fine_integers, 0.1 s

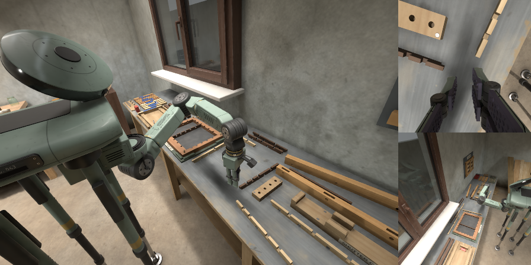R 544 -242 101, 0 1 -100, -95 -31 -1, 21. Base. Camera 187 -646 672, 41 75 -52, 83 -54 -12
54387,-24205,10088,-25311,18447,16,2123,0,0,0

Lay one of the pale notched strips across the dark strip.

53386,-30381,10045,-24240,20034,-45,2125,-17,-5,2
